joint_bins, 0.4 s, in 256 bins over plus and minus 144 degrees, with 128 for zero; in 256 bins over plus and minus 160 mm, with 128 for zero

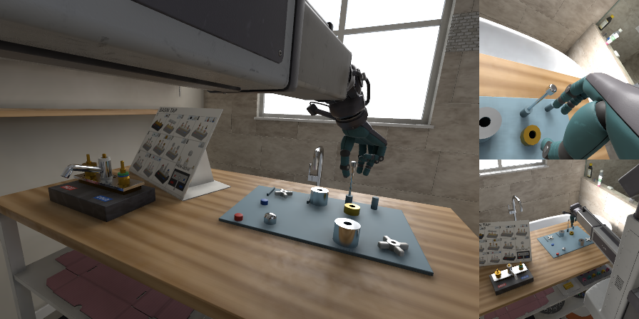R joints 4 88 209 -18 -56 33, 840 -85 123, 0 1 -100, 86 -50 -1, 47, tips 15 17 122, 24 79 123, 6 79 123, -8 32 78, -18 32 71. Torso joints 705. Base. Camera 201 -141 273, 83 52 -22, 54 -84 3

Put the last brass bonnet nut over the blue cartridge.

128 123 135 127 132 130 129 128 128 128 128 128 128 128 128 128 128 128 128 128 128 128 128 128 128 128
